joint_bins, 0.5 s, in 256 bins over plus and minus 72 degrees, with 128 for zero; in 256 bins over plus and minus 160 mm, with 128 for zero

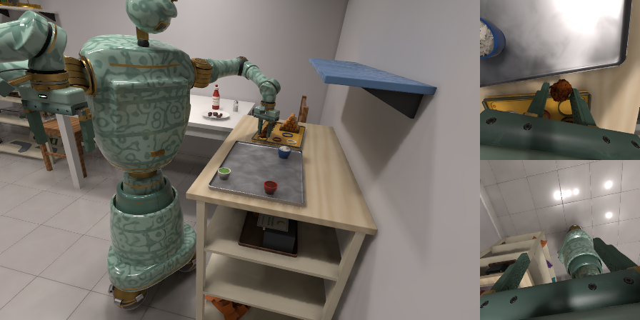R joints 133 78 -98 131 -116 128 -116, 362 -326 220, 0 0 -100, -82 -58 0, 110. L joints 85 105 -84 128 -121 93 -84, 317 465 65, 0 0 -100, -98 -18 0, 37. Torso joints 237. Base. Camera 991 -428 460, -60 66 -44, 71 70 8

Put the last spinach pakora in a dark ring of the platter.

128 128 128 128 128 128 128 255 131 142 116 119 133 118 127 81 129 128 128 128
